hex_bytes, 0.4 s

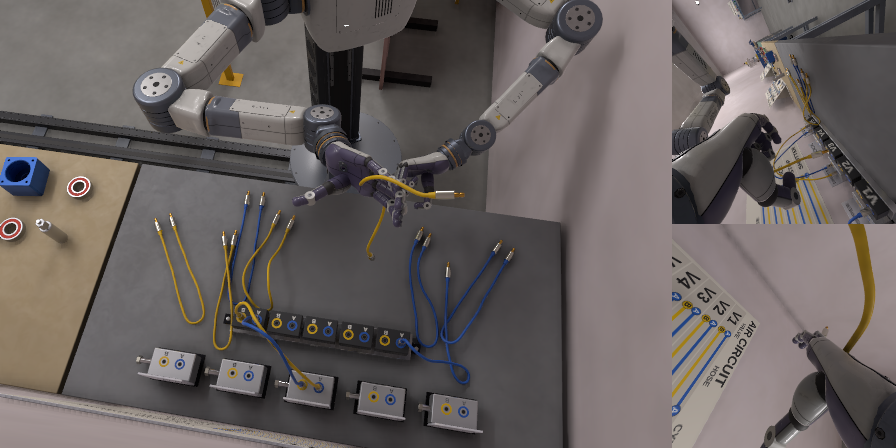R 5 713 311, -32 -36 -88, 95 -18 -27, 96, tips 15 -36 107, 21 129 108, 4 130 109, -13 130 105, -30 124 84. L 139 1025 470, -35 27 -90, 93 -3 -37, 28, tips 16 -17 107, 17 -76 108, 6 -43 74, -10 -40 66, -21 -39 60. Base. Camera 1184, -1 92 38, 100 1 0

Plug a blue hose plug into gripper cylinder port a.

8008008008008008000008008008008008008008008008008008008008008008007D6643A4585C7FE824B53800800800800800800800800800800800800800800800800800800
